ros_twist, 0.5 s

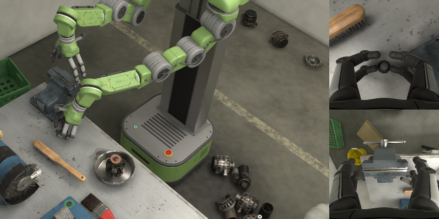R 624 -122 164, 0 0 -100, 0 100 0, 126, tips 18 -74 147, 18 74 147, -18 74 147, -18 -74 147. L 788 11 9, 44 -25 -86, -50 -86 0, 16, tips 18 17 128, 18 -15 127, -18 -21 130, -18 22 129. Camera 1573 1039 1596, -55 -38 -74, -67 74 12

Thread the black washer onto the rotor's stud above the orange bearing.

right_twist: {linear: {x: 0.000, y: 0.000, z: 0.000}, angular: {x: 0.00, y: 0.00, z: 0.00}}
right_gripper: {position: 0.126}
right_thumb: {thumb_x: 0.000, thumb_y: 0.000, thumb_z: 0.000}
right_index: {index_x: 0.000, index_y: 0.000, index_z: 0.000}
right_middle: {middle_x: 0.000, middle_y: 0.000, middle_z: 0.000}
right_ring: {ring_x: 0.000, ring_y: 0.000, ring_z: 0.000}
left_twist: {linear: {x: -0.002, y: 0.062, z: 0.061}, angular: {x: 0.00, y: 0.00, z: 0.11}}
left_gripper: {position: 0.016}
left_thumb: {thumb_x: 0.000, thumb_y: 0.000, thumb_z: 0.000}
left_index: {index_x: 0.000, index_y: 0.000, index_z: 0.000}
left_middle: {middle_x: 0.000, middle_y: 0.000, middle_z: 0.000}
left_ring: {ring_x: 0.000, ring_y: 0.000, ring_z: 0.000}
